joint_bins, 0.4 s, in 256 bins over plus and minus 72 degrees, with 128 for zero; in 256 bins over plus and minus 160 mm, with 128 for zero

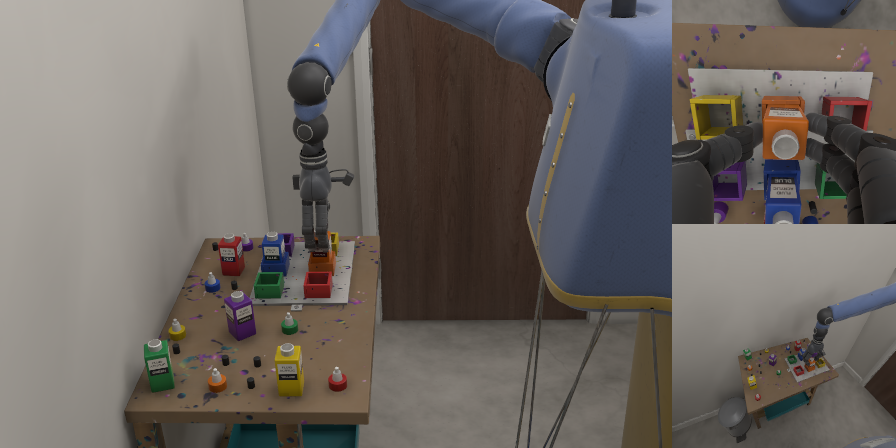R joints 112 45 -125 125 -64 3 78, 614 -240 94, -1 4 -100, 5 100 4, 37, tips 0 -30 176, 15 30 178, -15 30 178. Torso joints 724. Base. Camera 412 1325 946, 9 -88 -46, -100 -7 -6

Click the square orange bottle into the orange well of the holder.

124 128 129 127 128 124 128 37 128 128 128 128 128 128 128 128 128 128 128 128 128
